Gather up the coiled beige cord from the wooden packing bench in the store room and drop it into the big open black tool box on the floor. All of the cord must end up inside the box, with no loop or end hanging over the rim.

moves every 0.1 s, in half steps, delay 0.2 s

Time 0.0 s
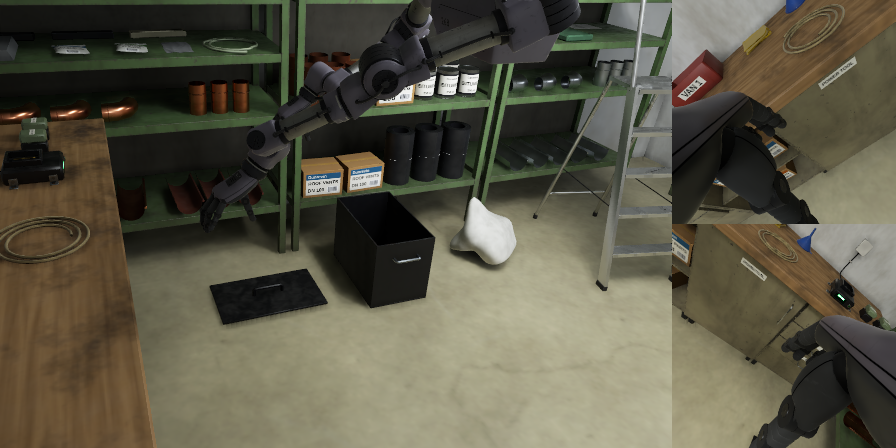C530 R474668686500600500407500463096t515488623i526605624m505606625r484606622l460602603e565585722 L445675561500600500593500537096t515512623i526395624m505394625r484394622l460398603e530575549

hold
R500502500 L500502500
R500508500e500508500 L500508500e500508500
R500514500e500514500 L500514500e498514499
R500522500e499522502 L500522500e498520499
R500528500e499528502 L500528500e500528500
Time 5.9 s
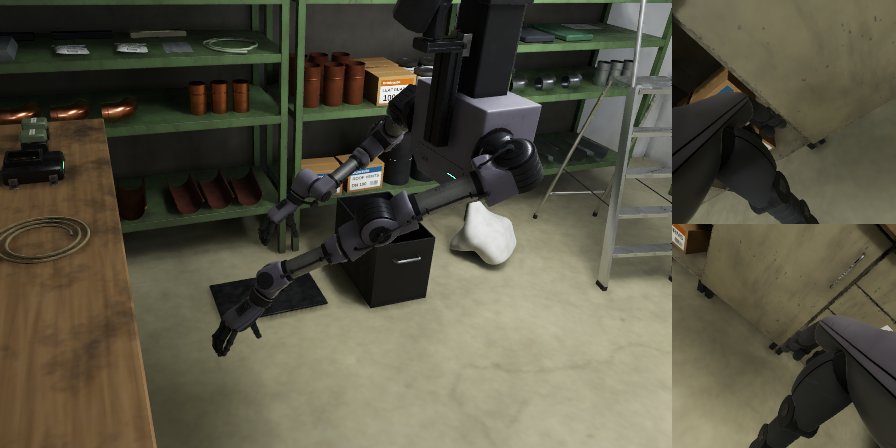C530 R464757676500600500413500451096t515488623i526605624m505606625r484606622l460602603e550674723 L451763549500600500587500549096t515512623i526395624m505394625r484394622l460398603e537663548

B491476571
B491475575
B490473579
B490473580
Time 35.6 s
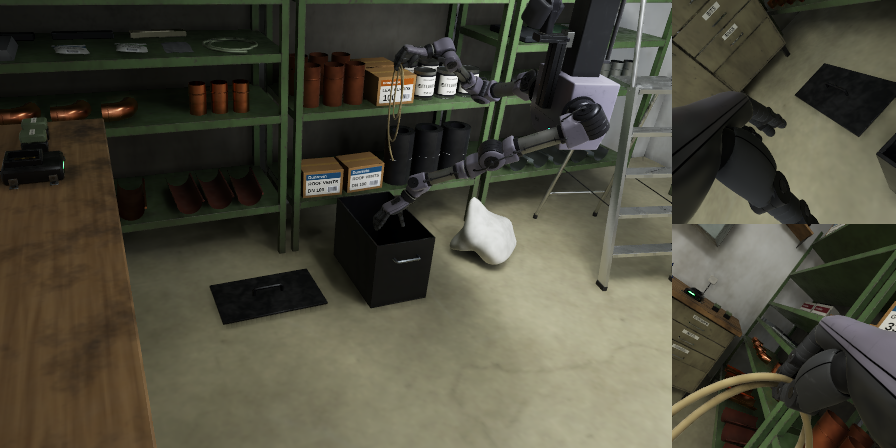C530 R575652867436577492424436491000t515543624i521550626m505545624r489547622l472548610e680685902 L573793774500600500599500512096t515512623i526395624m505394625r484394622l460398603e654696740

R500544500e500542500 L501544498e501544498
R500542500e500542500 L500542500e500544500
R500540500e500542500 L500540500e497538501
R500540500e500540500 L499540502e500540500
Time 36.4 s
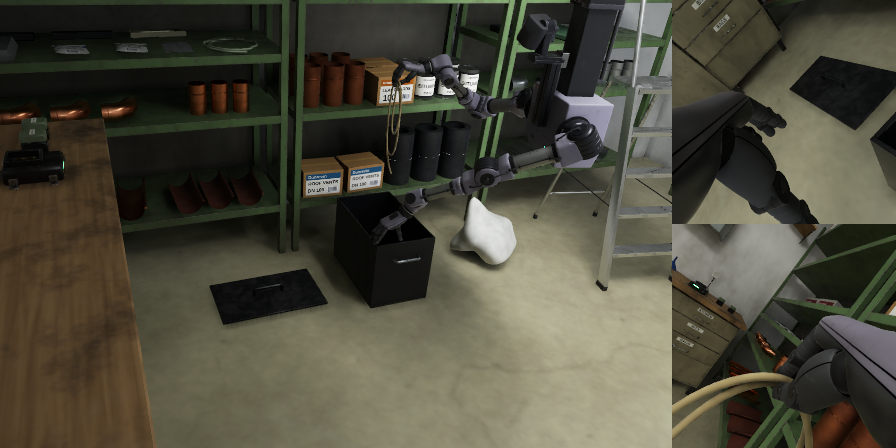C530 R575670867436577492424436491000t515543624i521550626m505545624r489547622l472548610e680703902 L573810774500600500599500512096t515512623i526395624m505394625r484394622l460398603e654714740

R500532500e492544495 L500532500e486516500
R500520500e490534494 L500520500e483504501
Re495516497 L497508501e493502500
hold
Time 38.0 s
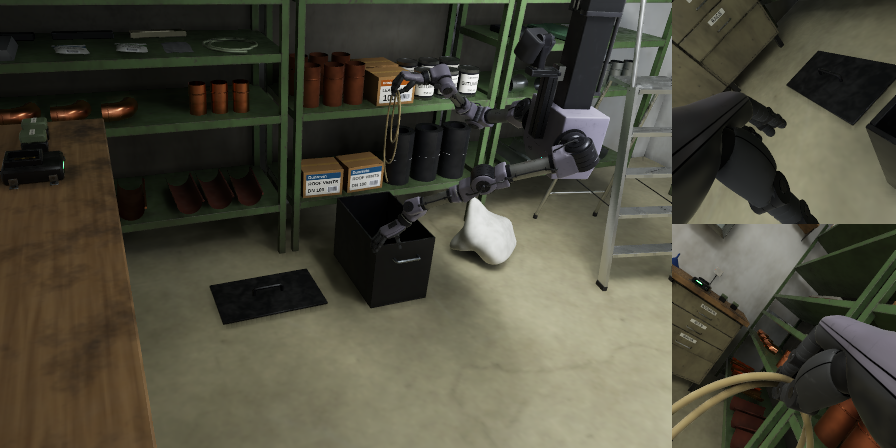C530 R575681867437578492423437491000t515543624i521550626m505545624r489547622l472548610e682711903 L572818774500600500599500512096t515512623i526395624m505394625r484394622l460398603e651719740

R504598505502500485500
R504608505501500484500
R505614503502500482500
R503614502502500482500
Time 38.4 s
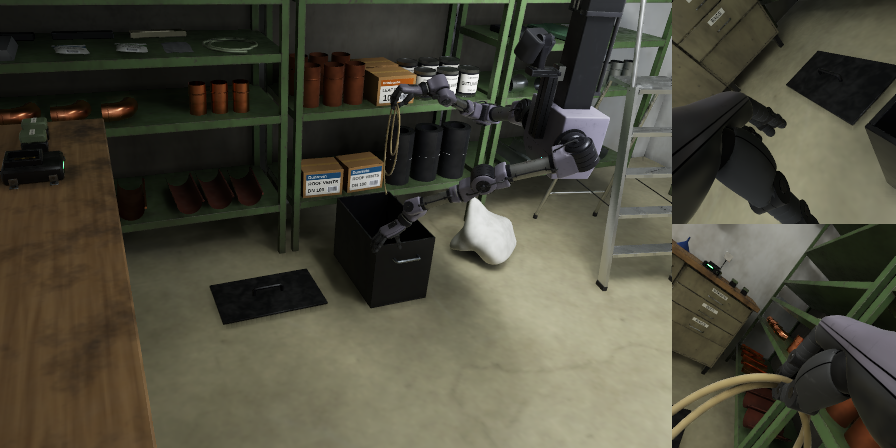C530 R576700868445583494417445490000t515543624i521550626m505545624r489547622l472548610e690710906 L573818774500600500599500512096t515512623i526395624m505394625r484394622l460398603e651719740

R502612501502500482500
R502612501502500482500
R502612501503500483500
R501612503503500483500
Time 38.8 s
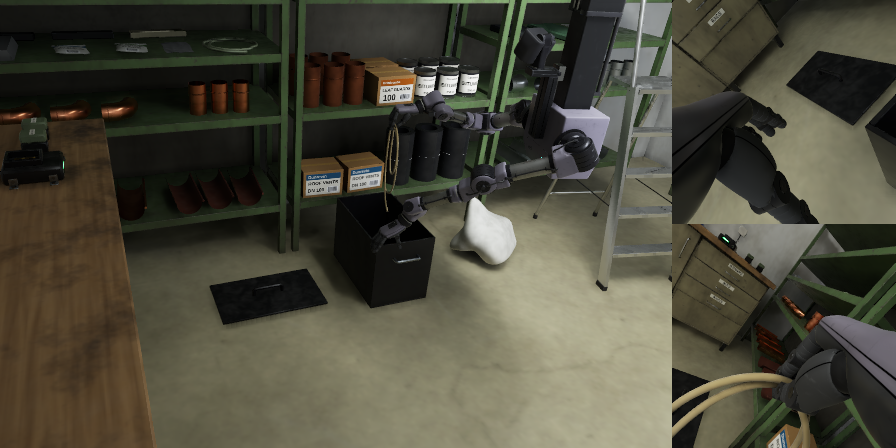C530 R577724868456590494411456489000t515543624i521550626m505545624r489547622l472548610e691726899 L573818774500600500599500512096t515512623i526395624m505394625r484394622l460398603e651719740

R499616502502500482500
R498614499502500482500
R498614499503500483500 L500500500
R498610499503500483500
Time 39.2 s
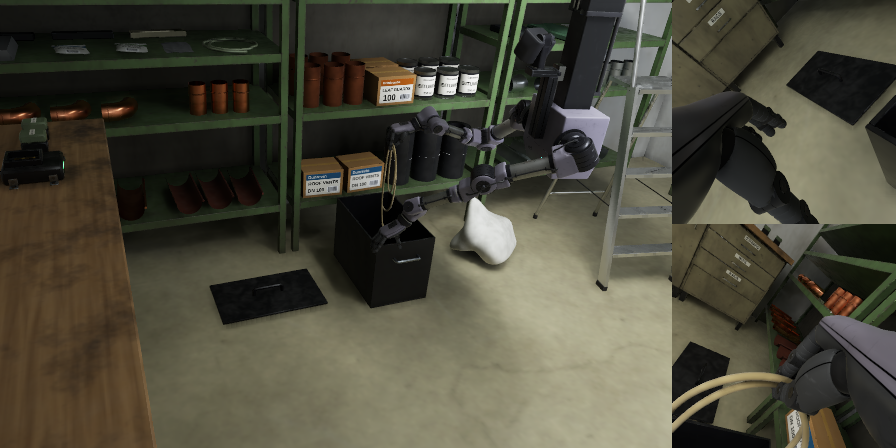C530 R577748869467594496406467488000t515543624i521550626m505545624r489547622l472548610e691740887 L573818774500600500599500512096t515512623i526395624m505394625r484394622l460398603e651719740

R497612501502500482500
R497612501502500482500
R497614501503500483500
R497614498502500485500
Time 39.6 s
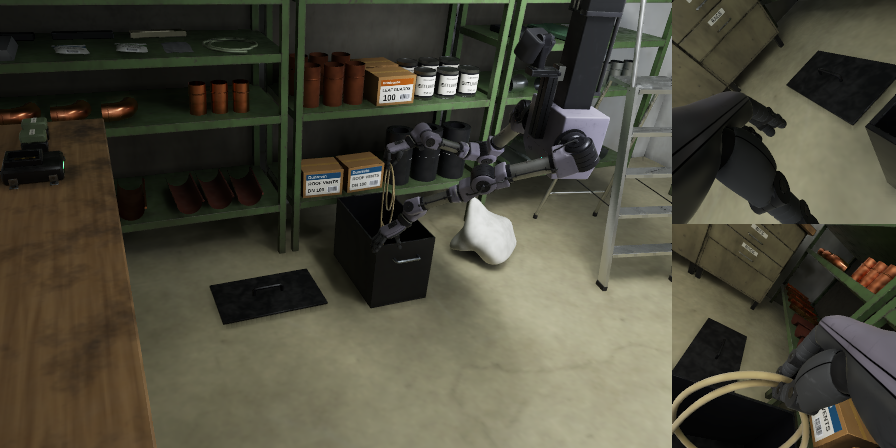C530 R577772869480598497403479488000t515543624i521550626m505545624r489547622l472548610e690749874 L573818774500600500599500512096t515512623i526395624m505394625r484394622l460398603e651719740

R497612498502500485500
R498612499503502483500
R497612501503502483500
R497612501504500486500
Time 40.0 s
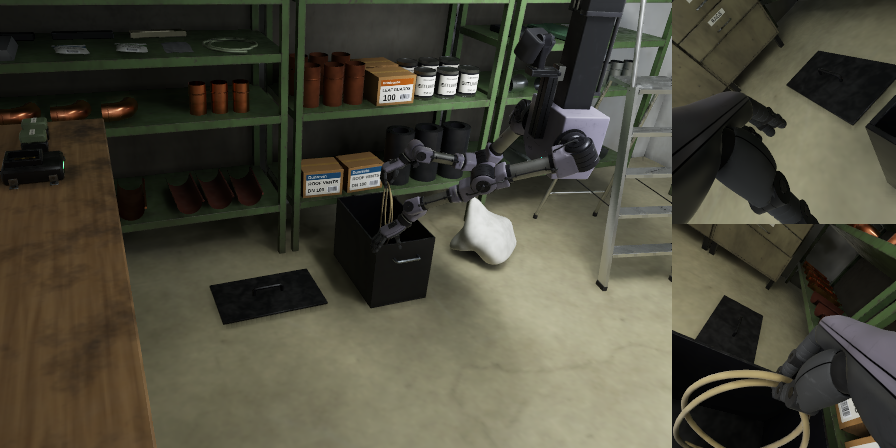C530 R577797869492600498401491487000t515543624i521550626m505545624r489547622l472548610e685754863 L573818774500600500599500512096t515512623i526395624m505394625r484394622l460398603e651719740

R497604501503500492500
R500600500
R502586501
R501576503
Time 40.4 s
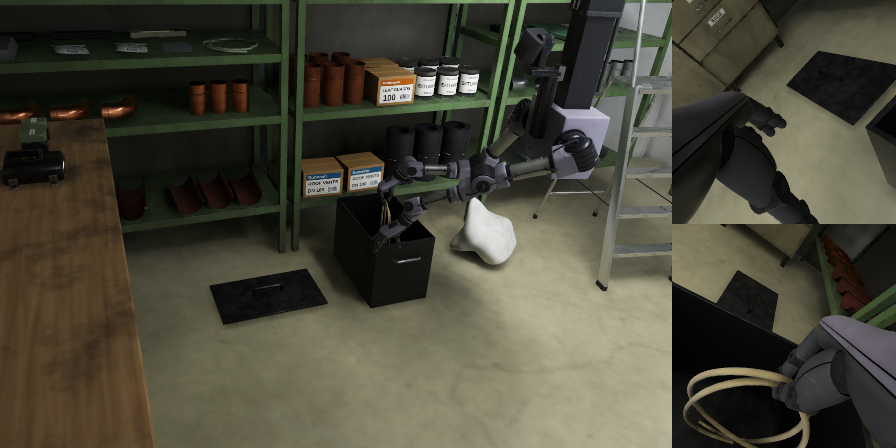C530 R577820868501600500401500487000t515543624i521550626m505545624r489547622l472548610e677754854 L573818774500600500599500512096t515512623i526395624m505394625r484394622l460398603e651719740

R499558502
R499542502
R500522500
hold
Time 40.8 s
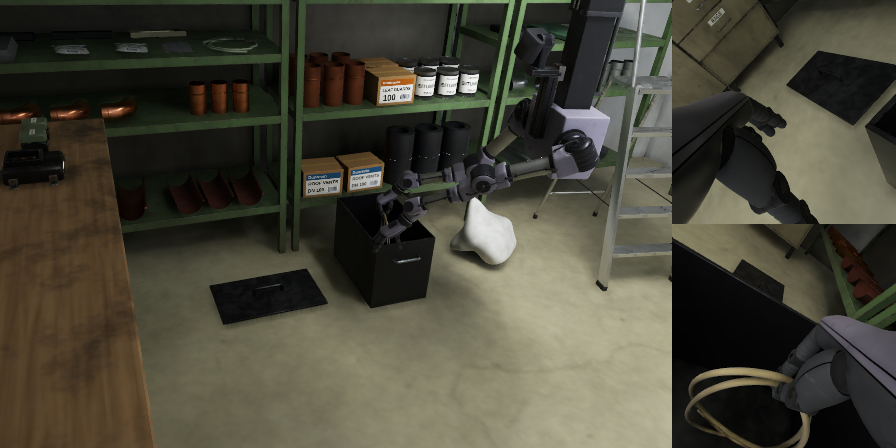C530 R577835869500600500401500488000t515543624i521550626m505545624r489547622l472548610e670752850 L573818774500600500599500512096t515512623i526395624m505394625r484394622l460398603e651719740

hold
hold
hold
hold
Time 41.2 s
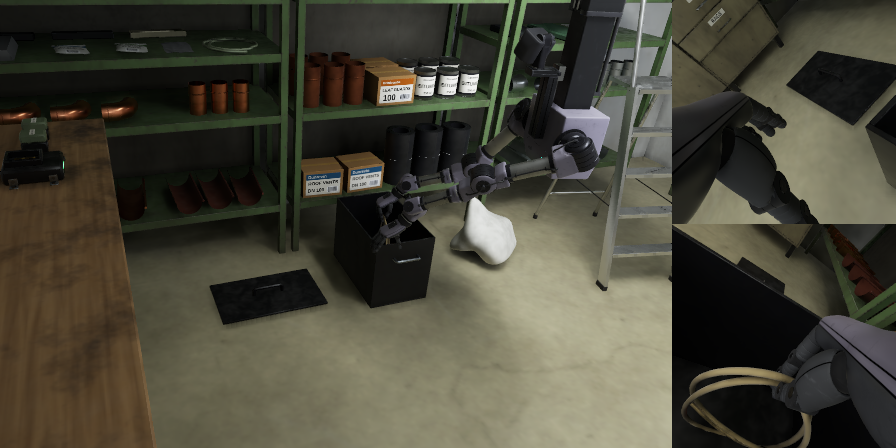C530 R578837869500600500401500488000t515543624i521550626m505545624r489547622l472548610e670752850 L573818774500600500599500512096t515512623i526395624m505394625r484394622l460398603e651719740

hold
hold
hold
hold
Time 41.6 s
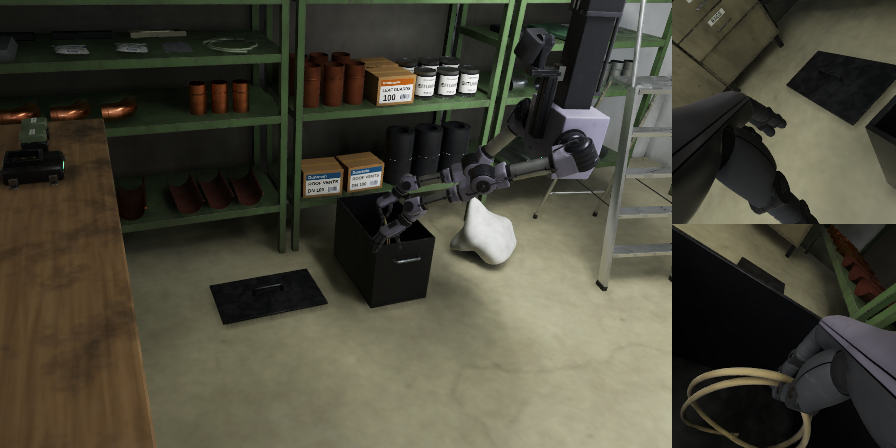C530 R577837869500600500401500488000t515543624i521550626m505545624r489547622l472548610e670752850 L573818774500600500599500512096t515512623i526395624m505394625r484394622l460398603e651719740

hold
hold
hold
hold
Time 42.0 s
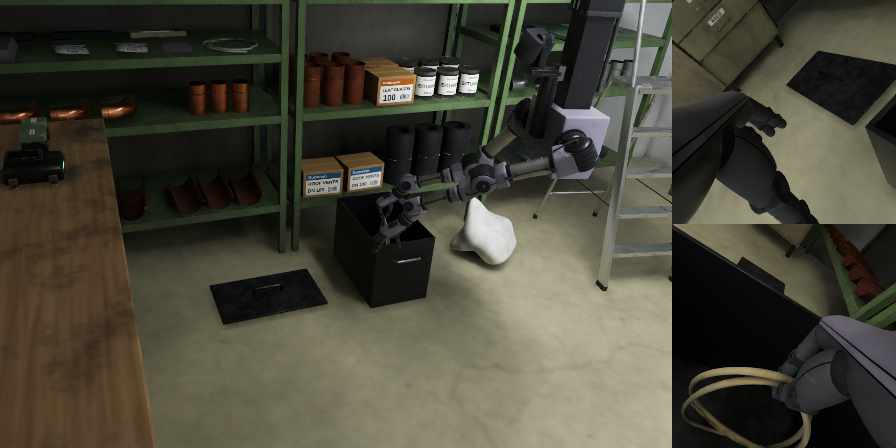C530 R577837869500600500401500488000t515543624i521550626m505545624r489547622l472548610e670752850 L573818774500600500599500512096t515512623i526395624m505394625r484394622l460398603e651719740

hold
hold
hold
hold
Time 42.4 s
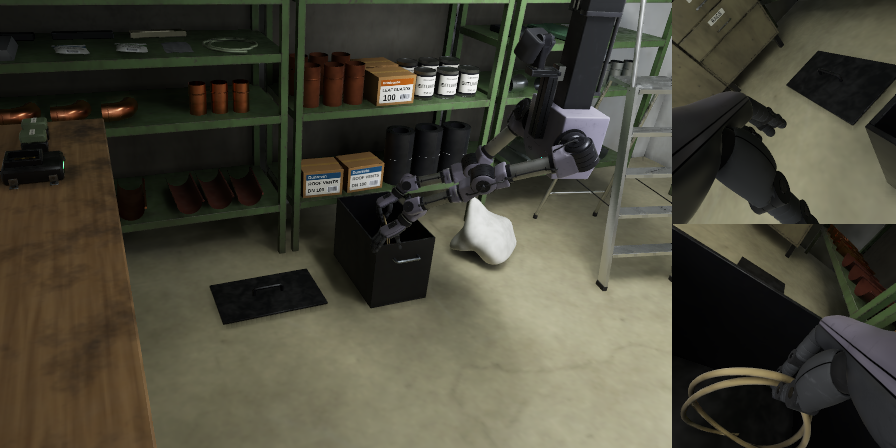C530 R578837869500600500401500488000t515543624i521550626m505545624r489547622l472548610e670752850 L573818774500600500599500512096t515512623i526395624m505394625r484394622l460398603e651719740

hold
hold
hold
Rt504526487i499485493m500498498r500505501l499506501
Rt501496501i501513503m500523505r498524504l495522503
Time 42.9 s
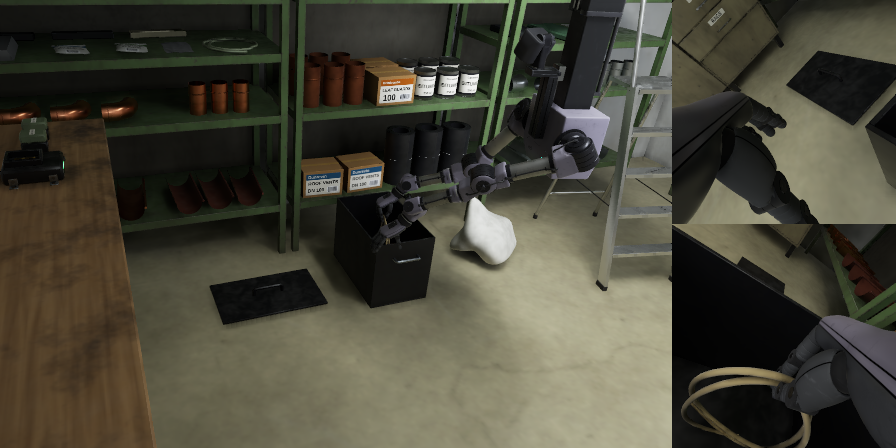C530 R578837869500600500401500488000t515543624i521550626m505545624r489547622l472548610e670752850 L573818774500600500599500512096t515512623i526395624m505394625r484394622l460398603e651719740

Rt500461503i503537503m500547504r496542502l492539499
Rt499452501i504546499m500548501r496541499l492537496
Rt500456498i503535497m500529497l495526494
Rt501479497i502517496m500514496r499511497
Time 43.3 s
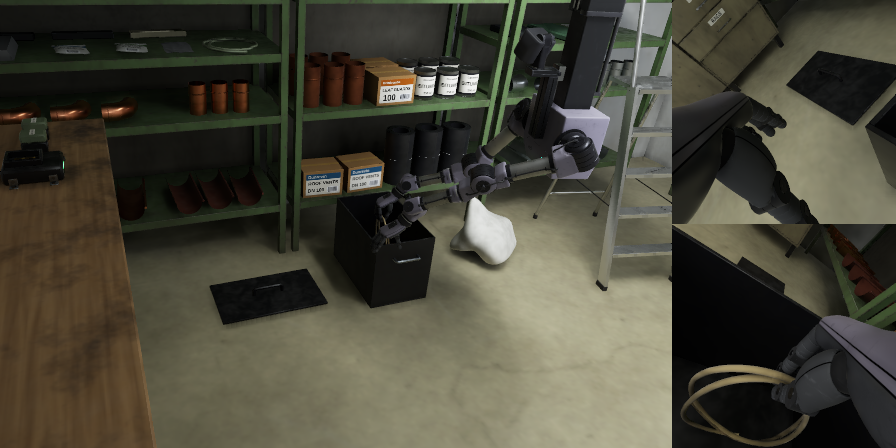C530 R578837869500600500401500488036t515525627i523573629m505577630r486579626l466577612e670752850 L573818774500600500599500512096t515512623i526395624m505394625r484394622l460398603e651719740

R500502500t501493499r499506498l499505498
Rm500503499l499503499
R500494500
R500484500
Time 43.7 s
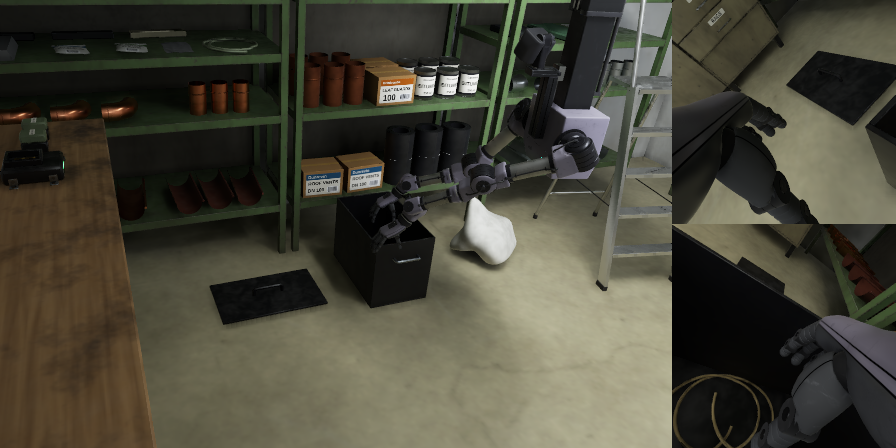C530 R577837869500600500401500488090t515494624i525599625m505599625r485598622l462596606e669752850 L573818774500600500599500512096t515512623i526395624m505394625r484394622l460398603e651719740

R499470502
R500454500
R500436500
R499420502
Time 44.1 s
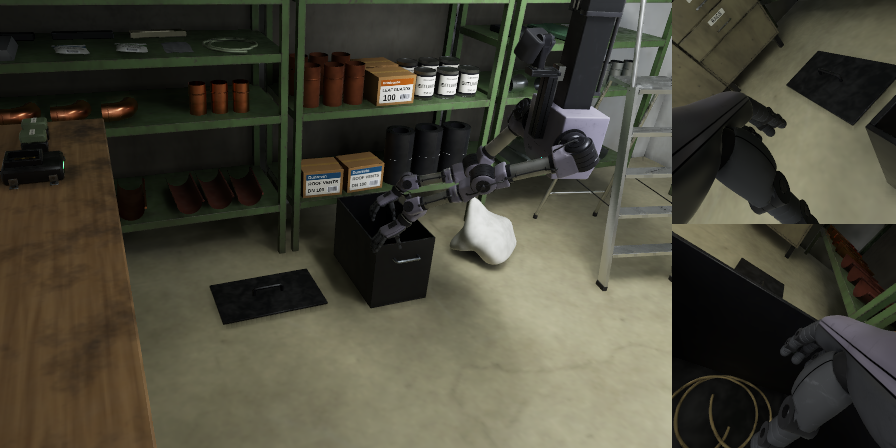C530 R577832869500600500401500488090t515494625i525599625m505599625r485599622l461597606e674754852 L573818774500600500599500512096t515512623i526395624m505394625r484394622l460398603e651719740

R499410502
R500408500
R500404500
R500404500
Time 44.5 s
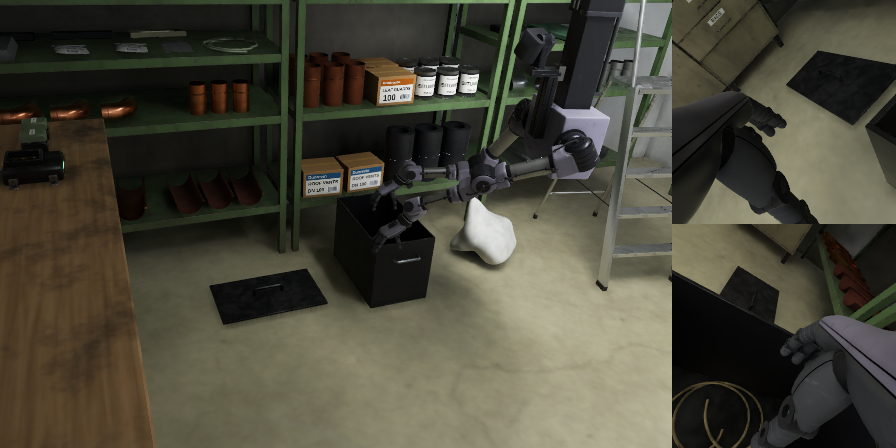C530 R577815869500600500401500488090t515494625i525599625m505599625r485599622l461597606e680755857 L573818774500600500599500512096t515512623i526395624m505394625r484394622l460398603e651719740

R499410502
R499424502
R498436499
R498452499
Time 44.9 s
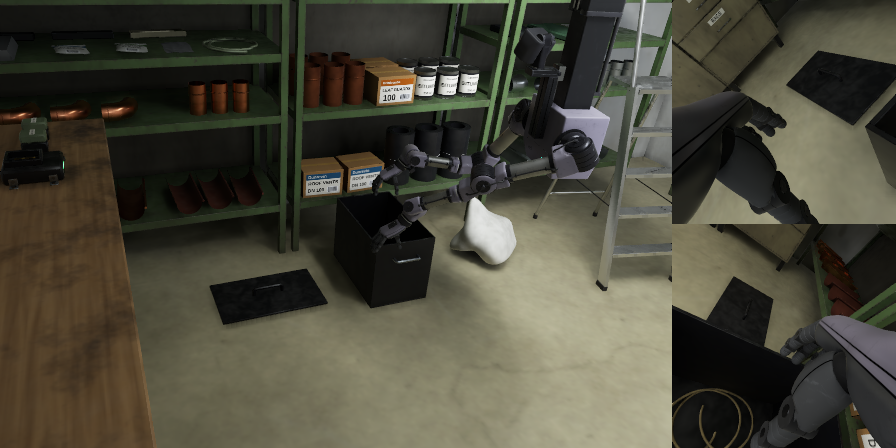C530 R577796869500600501401500488090t515494625i525599625m505599625r485599622l461597606e682753863 L573818774500600500599500512096t515512623i526395624m505394625r484394622l460398603e651719740

R500470500
hold
hold
hold
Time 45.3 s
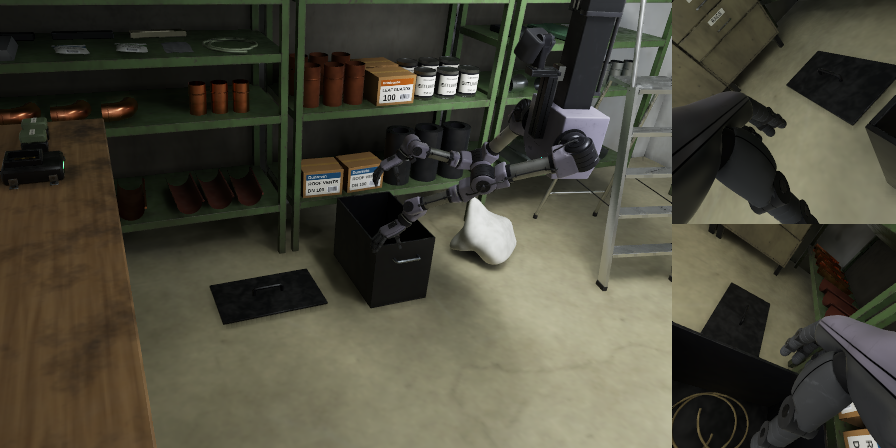C530 R577787869500600500401500488090t515494625i525599625m505599625r485599622l461597606e681751865 L573818774500600500599500512096t515512623i526395624m505394625r484394622l460398603e651719740

hold
hold
hold
hold
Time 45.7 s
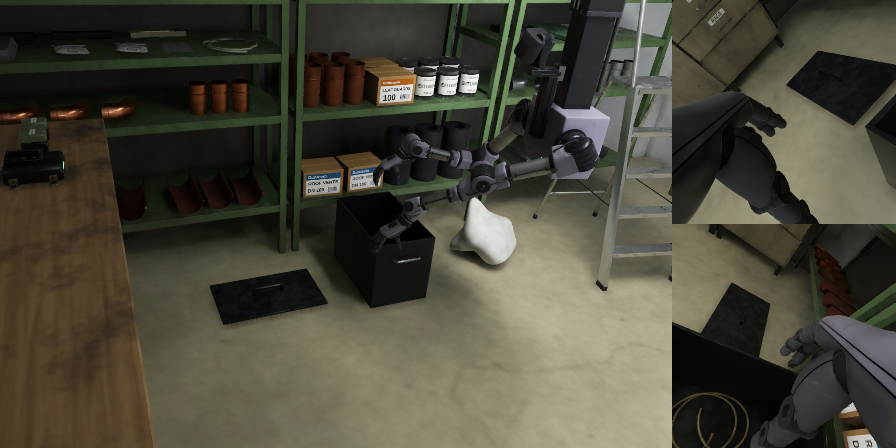C530 R577787869500600500401500488090t515494625i525599625m505599625r485599622l461597606e681751865 L573818774500600500599500512096t515512623i526395624m505394625r484394622l460398603e651719740

hold
hold
hold
hold
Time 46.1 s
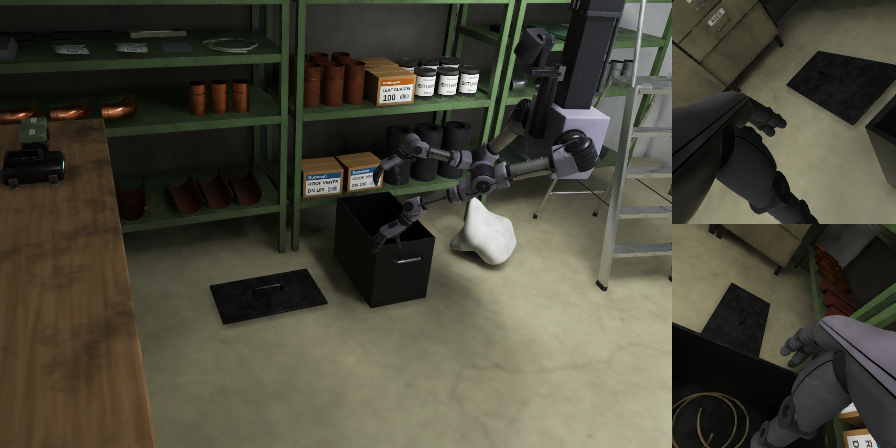C530 R577787869500600500401500488090t515494625i525599625m505599625r485599622l461597606e681751865 L573818774500600500599500512096t515512623i526395624m505394625r484394622l460398603e651719740

done
